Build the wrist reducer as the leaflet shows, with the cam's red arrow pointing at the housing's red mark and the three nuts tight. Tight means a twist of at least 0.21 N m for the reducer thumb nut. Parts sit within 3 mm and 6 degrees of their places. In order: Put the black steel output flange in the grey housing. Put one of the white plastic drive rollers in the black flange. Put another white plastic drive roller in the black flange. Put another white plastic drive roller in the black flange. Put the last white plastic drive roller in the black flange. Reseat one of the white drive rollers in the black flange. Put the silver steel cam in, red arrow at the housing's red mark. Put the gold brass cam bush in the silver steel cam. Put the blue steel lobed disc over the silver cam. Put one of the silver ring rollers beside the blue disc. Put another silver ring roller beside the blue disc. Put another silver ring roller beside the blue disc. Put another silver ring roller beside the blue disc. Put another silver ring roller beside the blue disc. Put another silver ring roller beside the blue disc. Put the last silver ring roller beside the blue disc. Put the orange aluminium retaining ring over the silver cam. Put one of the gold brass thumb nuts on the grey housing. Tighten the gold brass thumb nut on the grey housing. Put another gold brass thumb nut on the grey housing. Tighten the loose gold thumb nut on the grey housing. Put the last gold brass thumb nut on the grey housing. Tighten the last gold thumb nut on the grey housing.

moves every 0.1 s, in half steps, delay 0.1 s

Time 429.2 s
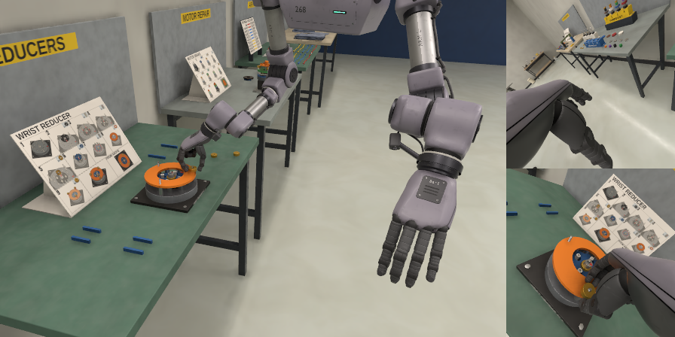C527 R451648539500600501400500500026t515526624i522567626m505568625r489540566l473538559e529577596 L565596370500600500556500583096t515512623i526395624m505394625r484394622l460398603e608566463

R500500500500504500500t500505500i499494500m500495500
R500500500500506500500t500499500i500499499m500495500
R500500500500512500500m500495500
R500502500500528500500t501509497i499493498m500497498
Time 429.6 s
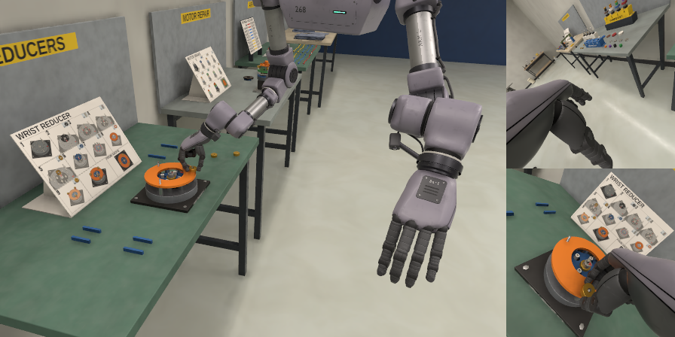C527 R451648539500600501400500506023t515526625i522565625m505563626r489540566l473538559e529577595 L565596370500600500556500583096t515512623i526395624m505394625r484394622l460398603e608566463

R500502500500546500500t502525492i499486497m500492496r500500497l500500498
R500500500500556500500t504538484i498480493m500485492
R500500500500562500500t504531488i499484494m500487494r500500497l500500497
R501500502500562500500t506529489i499485495r500500497
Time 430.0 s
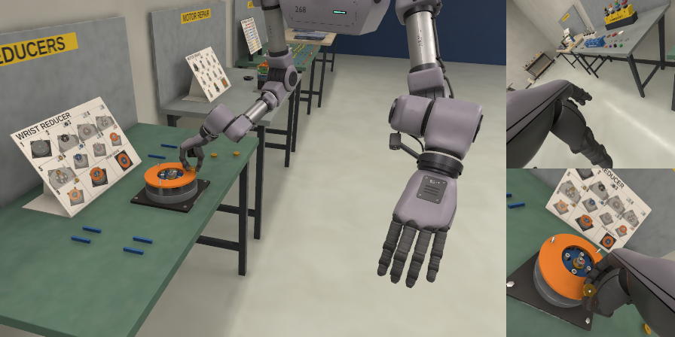C527 R451648538500600500410500544018t511530624i522561625m505564625r489540563l473538557e528579585 L565596370500600500556500583096t515512623i526395624m505394625r484394622l460398603e608566463

R501500504502558499500t509532487i499485494m500484492l500500498
R503500505502536499500t511535485i499483494m500481491r500500497l500500498
Rt512537483i499483493m500480490r500500497l500500498
Rm500479490l500501498
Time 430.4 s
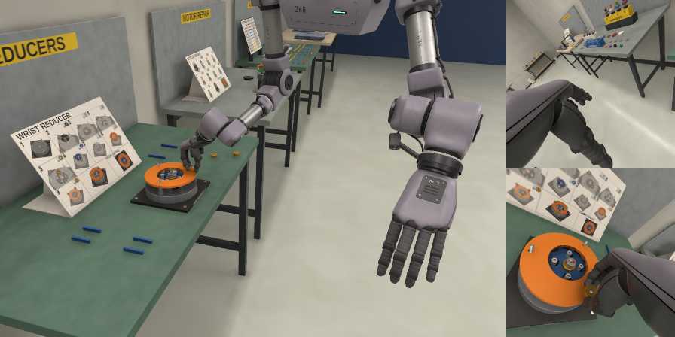C527 R450648538499600500425500566018t509530624i522560625m505565625r489540560l473538555e524580579 L565596370500600500556500583096t515512623i526395624m505394625r484394622l460398603e608566463

Rt513537483r500501497l500501498
R504500507502506499500
R504500507500530498500t514537483l500501498
R504500507500548498500r500501499
